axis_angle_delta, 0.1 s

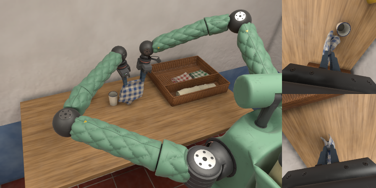R 785 79 185, 1 10 -100, -99 10 0, 10. L 799 191 183, -1 -17 -99, 100 -9 0, 8. Base. Camera -225 696 1019, 67 -40 -63, -49 -87 4

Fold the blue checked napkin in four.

right position: -1.9 0.3 -2.8; rotation: -0.03 -0.03 -1.00 0.9; gripper: 0.6
left position: -1.5 0.4 -2.8; rotation: -0.02 -0.10 -1.00 1.0; gripper: 0.5
base: 0.0 0.0 0.0
